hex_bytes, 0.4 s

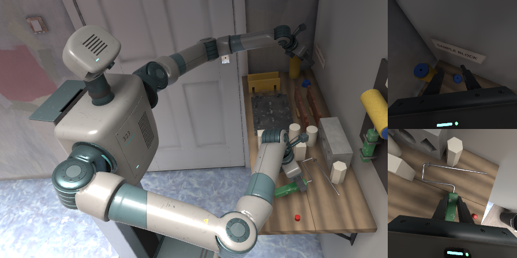R 237 944 670, 37 93 -1, 17 -8 -98, 29. L 429 855 1335, 56 76 32, 49 1 -87, 54. Base. Camera 997, -11 67 73, 99 16 0

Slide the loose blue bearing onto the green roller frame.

9078998327FBA084E6D9169982B98C80581C804940800800800
